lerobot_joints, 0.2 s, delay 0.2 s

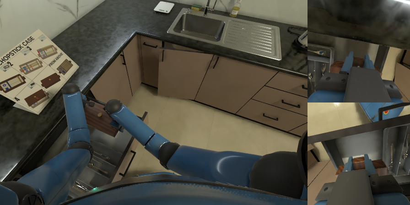R joints -45 25 74 0 -99 164, 441 140 792, 0 1 -100, -87 49 0, 34. L joints 16 23 76 -10 -89 44, 586 400 795, 12 22 -97, 87 -49 0, 34. Torso joints 652. Base. Head -6 57. Camera 100 -7 1564, 54 -5 -84, -10 -100 0
{"right_j1.pos": -44.5, "right_j2.pos": 24.7, "right_j3.pos": 74.5, "right_j4.pos": 0.2, "right_j5.pos": -98.9, "right_j6.pos": 164.0, "right_grip.pos": 36, "left_j1.pos": 15.8, "left_j2.pos": 23.5, "left_j3.pos": 75.7, "left_j4.pos": -10.1, "left_j5.pos": -89.1, "left_j6.pos": 44.1, "left_grip.pos": 36, "t1.pos": 651.5, "forward.pos": 0.0, "left.pos": 0.0, "turn_left.pos": 0.0, "pan.pos": -5.7, "tilt.pos": 57.4}

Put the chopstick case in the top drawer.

{"right_j1.pos": -44.7, "right_j2.pos": 26.4, "right_j3.pos": 57.5, "right_j4.pos": -0.1, "right_j5.pos": -83.9, "right_j6.pos": 164.1, "right_grip.pos": 0, "left_j1.pos": 16.0, "left_j2.pos": 24.8, "left_j3.pos": 59.3, "left_j4.pos": -10.0, "left_j5.pos": -74.4, "left_j6.pos": 46.4, "left_grip.pos": 25, "t1.pos": 651.7, "forward.pos": -0.1, "left.pos": 0.1, "turn_left.pos": 0.0, "pan.pos": -5.7, "tilt.pos": 57.4}
